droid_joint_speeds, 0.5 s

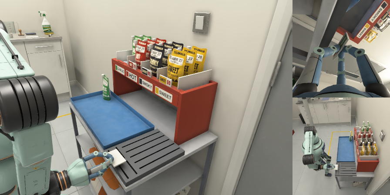R joints 79 96 104 -82 -99 -21, 252 -276 56, 100 2 -1, 1 1 100, 1, tips 0 -11 145, 5 4 145, -6 4 145. Torso joints 306. Base. Camera 57 -773 571, 52 73 -44, 82 -58 2

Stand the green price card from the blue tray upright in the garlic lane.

[0.05, -0.20, 0.25, -0.06, 0.01, -0.05, 0.92, 0.000, 0.000, 0.000, 0.000, 0.000, 0.000, 0.000, 0.000, 0.000, 0.000, 0.000, 0.000, 0.000]
